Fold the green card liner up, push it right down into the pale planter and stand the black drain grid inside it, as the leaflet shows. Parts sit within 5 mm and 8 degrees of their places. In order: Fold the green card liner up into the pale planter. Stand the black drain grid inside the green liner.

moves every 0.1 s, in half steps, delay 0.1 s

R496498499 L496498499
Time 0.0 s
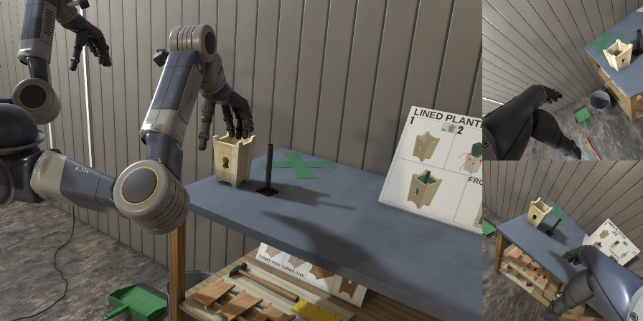C520 R493581493500600500553500585096t515488623i521606624m504606625r487607622l472604602e472580412 L400559580500600500447500415096t515512623i521394624m504394625r487393622l472396602e385572520

Lm500502500
Li498500500m500519499r500511501l500502501
Li496500500m500544485r500542494l502524507
Li495500500m501554462r502563467l506554496
Lm502539457r503549448l507560468
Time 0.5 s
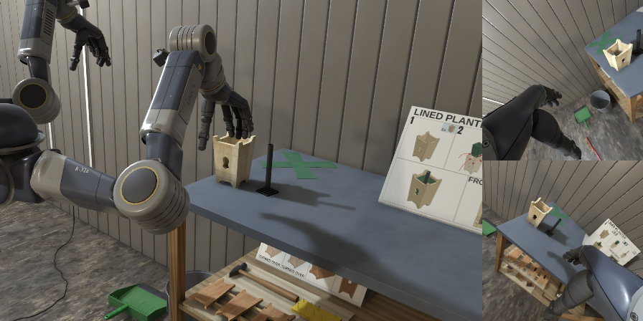C520 R493581493499600500553501585096t515488623i521606624m504606625r487607622l472604602e472580412 L400559580500600500447500415091t515512623i519394624m504418622r487412622l472404606e385572520

Li498500500m502516471r502521458l505536455
Ll501510466
Lm500501494l500499485
Lm500500495r500500498l500499496
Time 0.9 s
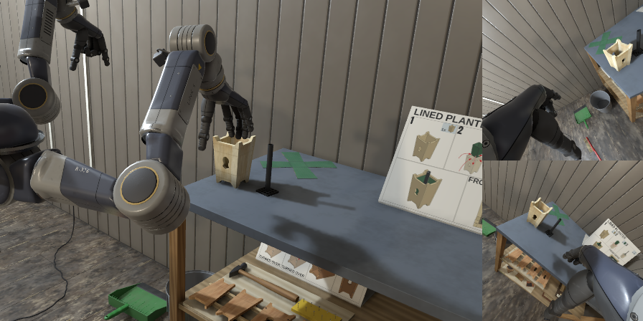C520 R493581493499600500553501585096t515488623i521606624m504606625r487607622l472604602e472580412 L400559580500600500447500415071t515512623i515395624m506456579r490461571l479462566e385572520

Lr500500498l500499497
Ri501500500r500489501l500498501 Lr500500498
Ri502500500m501500500r500458494l502476507 Lr500500498
Rm502500500r502437467l506446496
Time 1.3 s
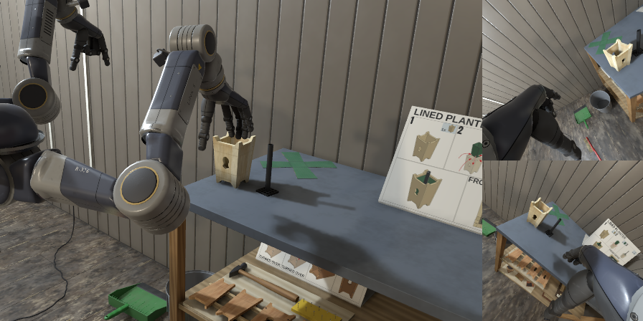C520 R493581493499600500553501585096t515488623i521606624m504606625r487604622l472604603e472580412 L400559580500600500447500415072t515512623i515394624m506456574r490461568l478461560e385572520

Rm502500500r503451448l507440468 Lr500499499l501500500
Ri501500500l505464455 Lr500499499
Rl501490466
Rl500501485
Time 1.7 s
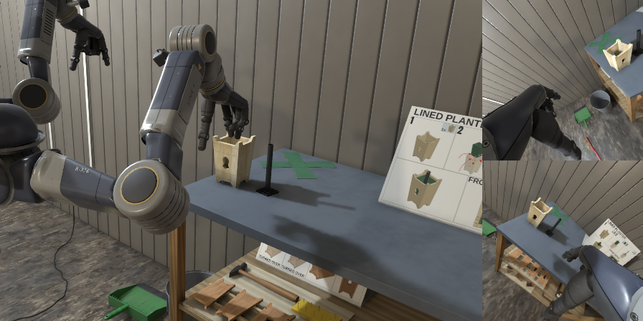C520 R493581493499600500553501585096t515488623i523605624m506606625r490539574l479538576e472580412 L400559580500600500447500415072t515512623i515394624m506456574r490460567l479461559e385572520

Rr500500498l500501496
R498492500r500501496l500501497 L496494499
R498478500r500501496e502482502 L496480499e500482500
R496462499r500500498e500464500 L496464499e500466500
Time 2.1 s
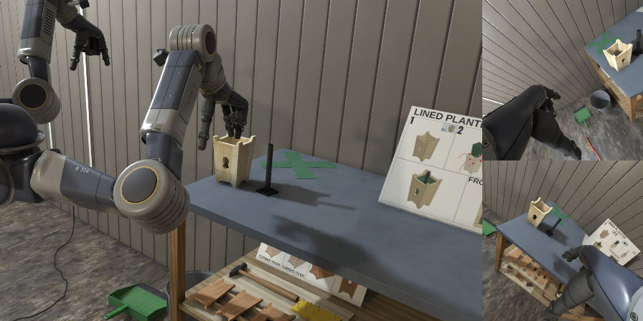C520 R493580493499600500553500585096t515488623i524605624m506606625r490539569l479539561e472580413 L400559580500600500447500415072t515512623i515394624m506456574r490460566l479461559e385572520

R496454497r500500499e500458502 L496454497e500456500
R496454497e502460502 L496454497e500456502
R498460500e500462500 L498460500e500462500
R498476500e500474498 L498476502e502476498
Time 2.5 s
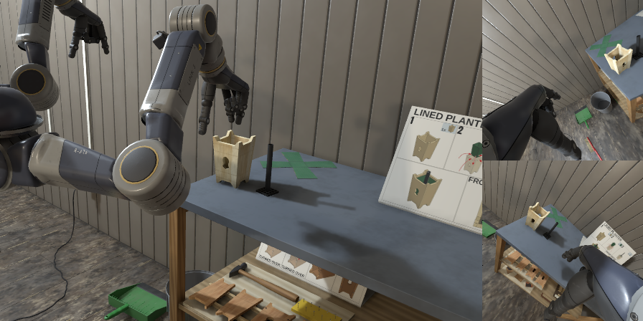C520 R493571493500600500553500585096t515488623i524605624m506606625r490540566l478539559e472571413 L400550579500600500447500415072t515512623i515394624m506456574r490460566l479461559e385563520

hold
hold
hold
hold
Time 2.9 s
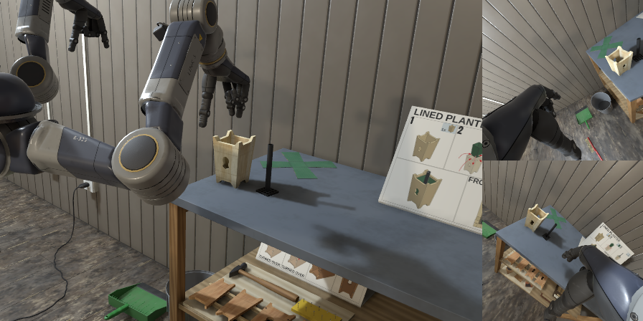C520 R493569493499600500553501585096t515488623i524605624m506606625r490540566l478539559e472568412 L400547580500600500447500415072t515512623i515394624m506456574r490460566l479461559e385560520

hold
B501500498
B506501490
B513502479
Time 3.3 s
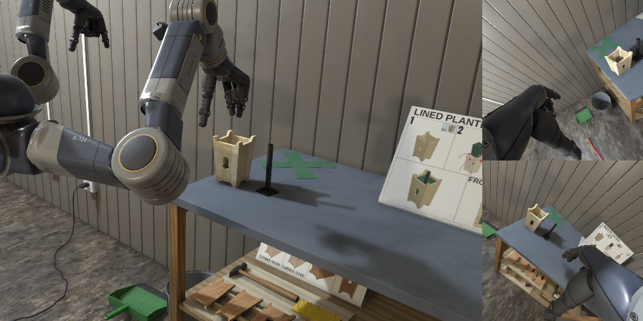C520 R493568493500600500553500585096t515488623i524605624m506606625r490540566l478539559e472568412 L400547580500600500446500416072t515512623i515394624m506456574r490460566l479461559e385560520

L500502502 B520503468
B527504457
B533505447
B538505439
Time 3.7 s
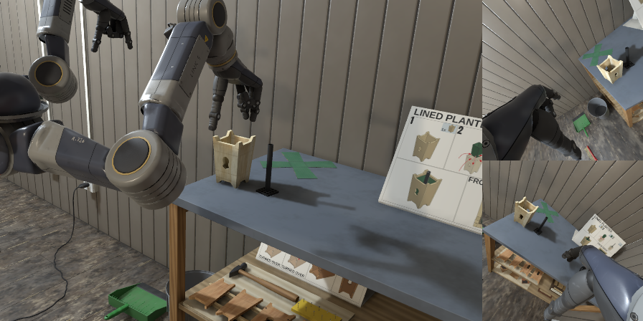C520 R501568485499600500562501578096t515488623i524605624m506606625r490540566l478539559e471567409 L418547582500600500437500422072t515512623i515394624m506456574r490460566l479461559e395560524

R496498499 B542505433
B544505428
B546505425
B547505423
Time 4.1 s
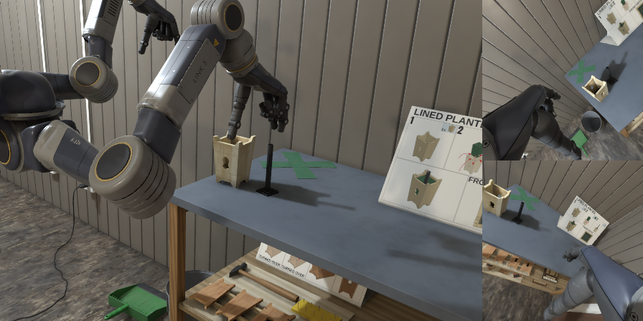C520 R513569470499600500577501563096t515488623i524605624m506606625r490540566l478539559e468568401 L452547581500600500422500437072t515512623i515394624m506456574r490460566l479461559e416560529

B547505424
B546505427
B543505431
B539505436
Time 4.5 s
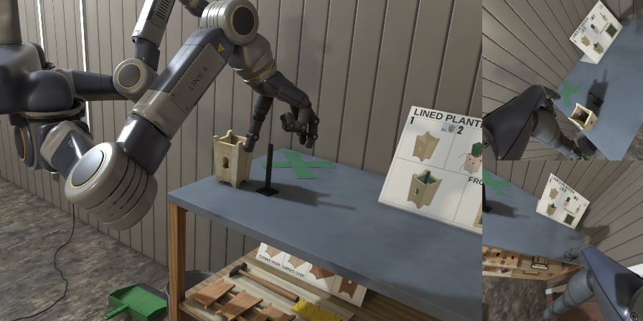C520 R522569450499600500590501544096t515488623i524605624m506606625r490540566l478539559e462568393 L489547572500600500410500456072t515512623i515394624m506456574r490460566l479461559e442560529

B534505444
B529504453
B522503463
B516503474
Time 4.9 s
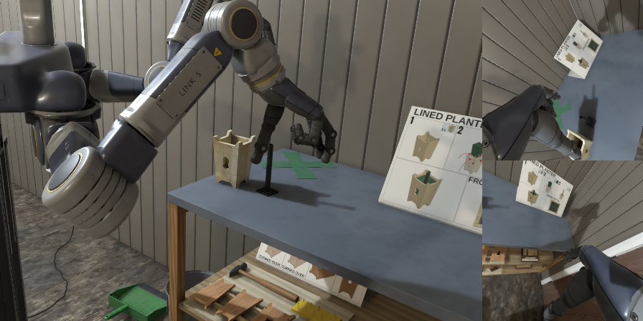C520 R526569434499600500596501529096t515488623i524605624m506606625r490540566l478539559e457568388 L513547561500600500404500472072t515512623i515394624m506456574r490460566l479461559e461560526

B509502486
hold
hold
hold
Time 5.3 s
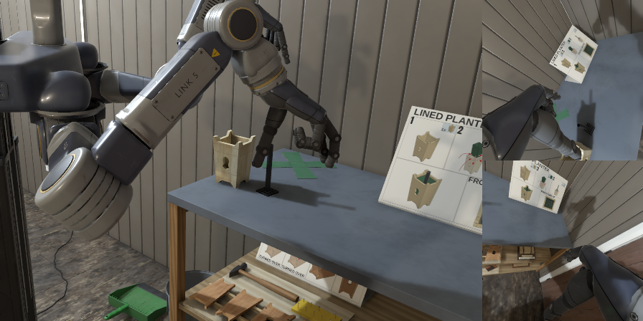C520 R526568431499600500597501525096t515488623i524605624m506606625r490540566l478539559e455568387 L518547558500600500403500475072t515512623i515394624m506456574r490460566l479461559e466560524

hold
hold
hold
hold
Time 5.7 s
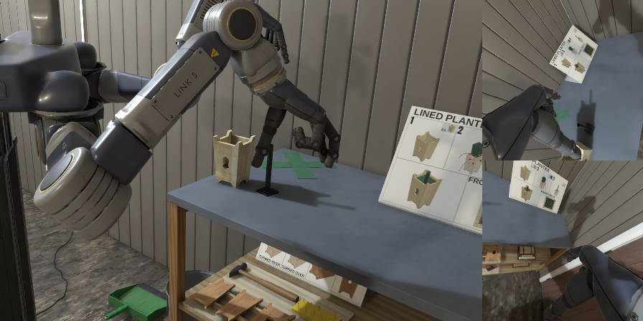C520 R526569431499600500597501525096t515488623i524605624m506606625r490540566l478539559e455567387 L517547558500600500403500475072t515512623i515394624m506456574r490460566l479461559e466560524

hold
R495502526500496500500t500503501i500494501m500497500 L503514517500496500500t500497501i500503501e497502493
R496508552500492500500t500511501i500485501m500488500 L513534537500492500500t500489502i500511502e493504484
R500514577500490500500t500512501i500486500m500488500 L520552555500488500500t500489501i500511501e493506484
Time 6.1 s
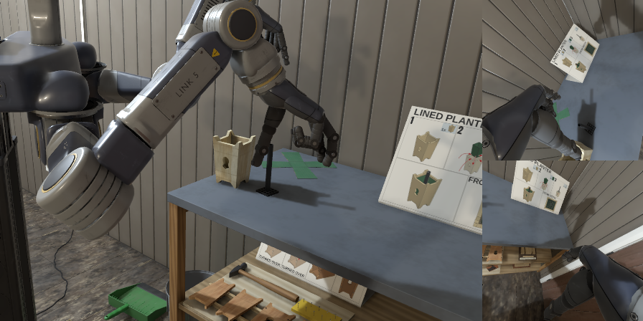C520 R526569434499600500596501527096t515490624i524601625m506604625r490540566l478539559e456567387 L518549560500600500404500473069t515510624i515397624m506456574r490460566l479461559e466560524

R499516595500486500500t500512500i500489500m500488500 L526564566500484500500t500488502i500511502m500500499r500500499l500500499e499514494
R497516603500484500500t500511500i500488500m500488500 L528568570500484500500t500500499i500501500m500500501l500501500
R495516603500486500500t500513500i500487500m500488500 L527568572500484498500t500493501i500509501m500500499l500501500
R496516601500486500500t500513500i500488500m500488500e549492533 L527568572502484498500t500478500i501523499m500500497r500500498l500500498
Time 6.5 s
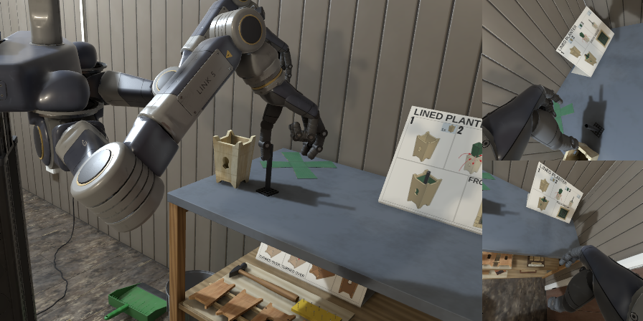C520 R526573455499600500593501537063t515506624i524582626m506587625r490540566l478539559e465567392 L525563574499600499407499463052t515500625i515408626m506457574r490460566l479461559e466563523

R498516601500484498500t500511500i500489500m500488500e546490535 L526568570502484500500t500497500i500501500m500500499r500499500l500499500
R498518601502484498500t500510500i500495500m500488500 L526568568500484500500t500509499i500488499m500500502r500500501
R496518601502486500500t500508500i500496500m500495500 L528568570500482498500i499484499m500500502
R496516601500486500500t500503500m500496500 L528568570500482498500t500507499
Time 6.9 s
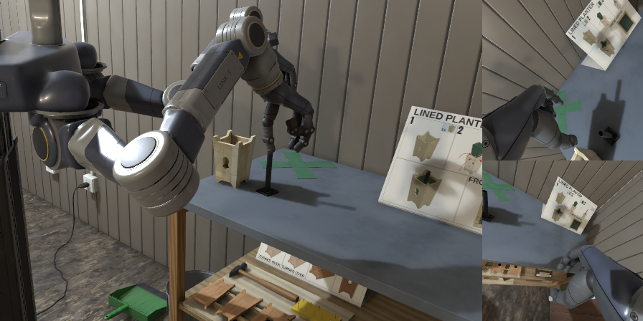C520 R526577477499600500588501548036t515520625i524571625m506572625r490540566l478539559e476565400 L531579589499600499413499452048t515496625i515410626m506457574r490460566l478461559e470572531

R498516601500486498500i500499500m500499500e548488558 L528568570500484498500
R496516601500486498500t500506499i500496499m500495499r500500499 L528566568500484498500
R496516599500486500500t500502500i500499500m500499500r500501500 L526566568500484500500
R496518601502484500500i500501500 L526568570502484500500
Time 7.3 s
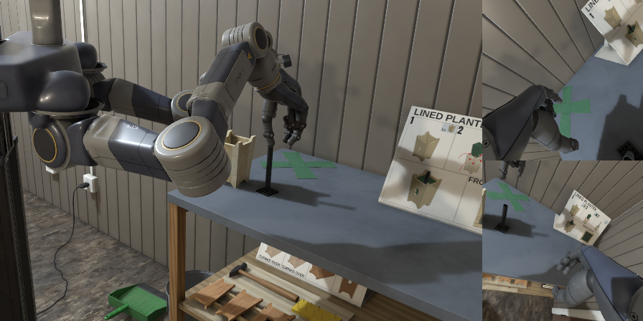C520 R526581499499600500582501557028t515525624i524568625m506568625r490540566l478539559e487563413 L538594604499600499419499441054t515500625i515406626m506456574r490460566l478460559e472580540

R498518601502484498500e538500572 L528568570502484498500
R498516599500486498500e533496575 L528568568500484498500
R496516599500486500500e529496576 L528566568500484498500
R496518601500484500500r500499500e524502578 L528568568500484498500
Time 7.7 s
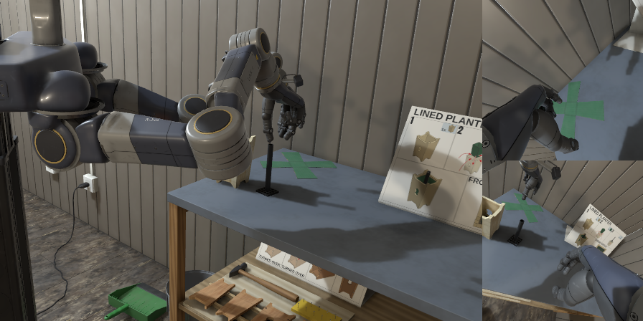C520 R526585521499600500575501566029t515525624i524569625m506569625r490541566l478539559e495562429 L545609620499600499427499431054t515500625i515406626m506456574r490460566l478460559e473585551

R498516599502484498500e520502581 L528568568500484498500
R496516599502486498500 L528566568502484498500
R496516599500486498500 L527564564502484498500
R496518597500486500500 L520564548500488498500
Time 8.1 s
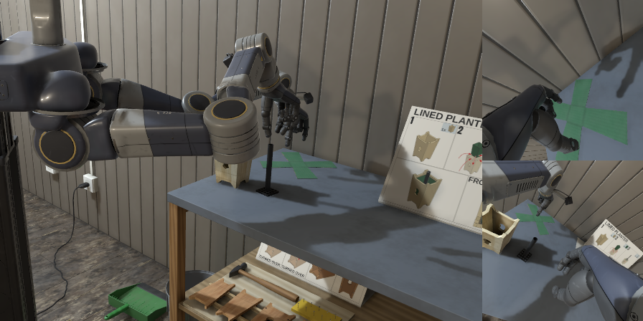C520 R525589544499600500567501574029t515525624i524569625m506569625r490540566l478539559e500562447 L552625635499600500436499423054t515500625i515406626m506456574r490460566l478460559e473586567

R498518597502486500500 L512560533500492498500
R498518597502486498500e492506586 L504546513
R497518595502486498500e486504587 L498530502
R497524583502486498500e483512578 L497514495
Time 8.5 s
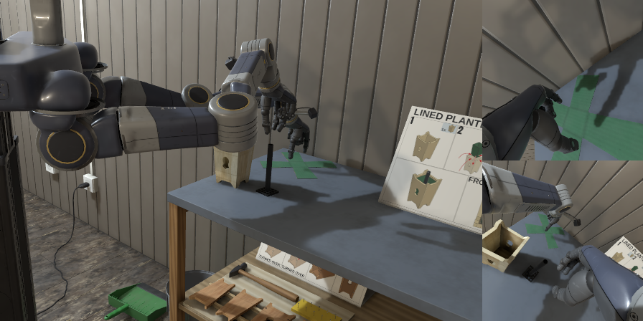C520 R525594566499600500559501581030t515525624i524569625m506569625r490540566l478539559e500564467 L555637641500600499440499420054t515500625i515406626m506456574r490460566l478460559e470584582

R498534565500490498500
R499534536500494498500
R498528510
R499514496
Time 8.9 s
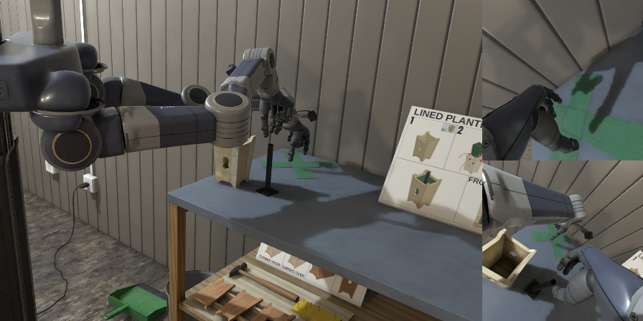C520 R525601578499600499553501585030t515525624i524569625m506569625r490540566l478539559e497567481 L555638641500600499440499420054t515500625i515406626m506456574r490460566l478460559e469585583

R499502496
hold
hold
hold
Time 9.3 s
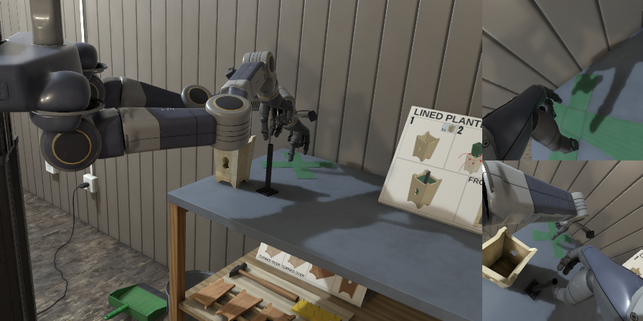C520 R525602578500600500553500585030t515525624i524569625m506569625r490540566l478539559e497568480 L555638641500600500440500420054t515500625i515406626m506456574r490460566l478460559e469585583

hold
R497498495
R497498493
hold
hold
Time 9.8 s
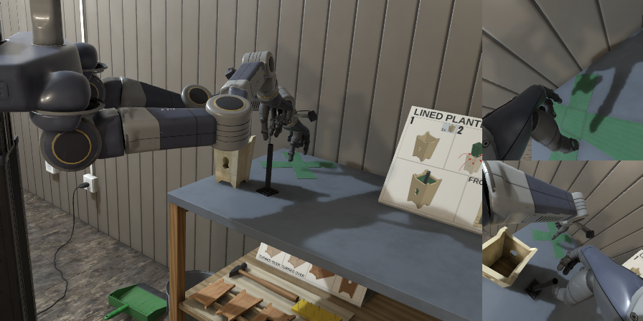C520 R525602578500600500553500585030t515525624i524569625m506569625r490540566l478539559e497568480 L555638641500600499440500420054t515500625i515406626m506456574r490460566l478460559e469585583

R501512496 L495510495495500493500
R503528494 L497522493490500488500
R503536494 L497524493494500491500
R502534498 L494514497
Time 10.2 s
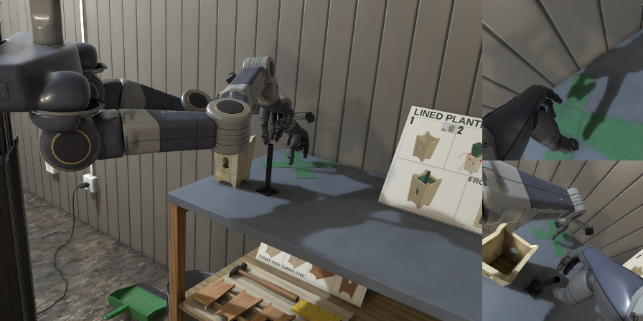C520 R526606577500600500553501585030t515525624i524569625m506569625r490540566l478539559e497570479 L555642641505600495440499420054t515500625i515406626m506456574r490460566l478460559e469588581

R498534498 L494510497
R496532497e501512496 L494506497
R498518498 L494502497
hold
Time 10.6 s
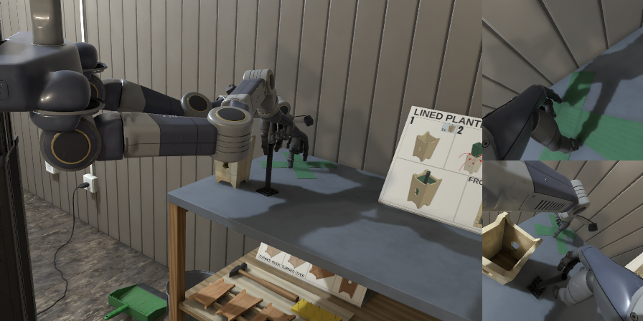C520 R526613577500600500553500585030t515525624i524569625m506569625r490540566l478539559e498573479 L555644641506600495440500420054t515500625i515406626m506456574r490460566l478460559e469590581

hold
hold
Rt500505500i500496500m500495500 L496502497t500492500i500508500
L496504497t500489500i500511500
Rt500505500i500495500m500495500 Lt500489500i500511500
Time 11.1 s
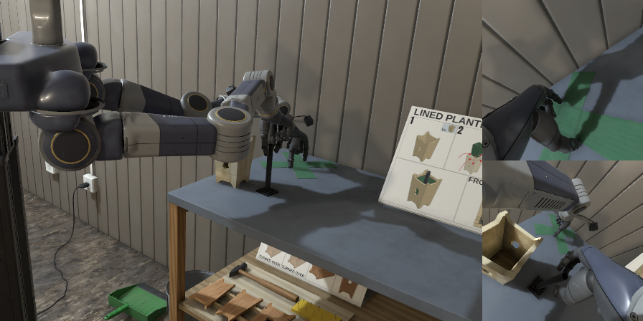C520 R526613577500600500553500585025t515527625i524567625m506566626r490540566l478539559e498574478 L555644641506600495440500420050t515498624i515409625m506456574r490460566l478460559e469590581

Rt500505500i500495500m500495500 L495506495t500493500i500506500m500500499r500500499
R498500500t500504500i500495500m500495500 Lt500487500i501512500m500500497r500500497l501500498
Rt500505500i500495500m500495500 Lt501481499i502518499
Rt500505500i500495500m500495500 Lm500500497r500500497l501500497
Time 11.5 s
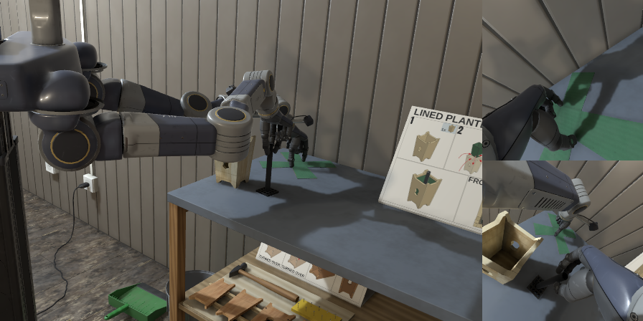C520 R526613577500600500553500585013t515533625i524561625m506560626r490540566l478539559e498574479 L555644641506600495440500420041t515492625i515415625m506456572r490460564l479460558e469590581

Rt500505500i500495500m500494500 Lm500500497r500500497
Rt500503499i500499500m500498499 Lm500500497r500500497l500500498
Rt501511496i499496498m500496497r500501498l501500499 Lm500500497r500500497l500500498
Rt501517494i498493497m500493496r500500497l501500497
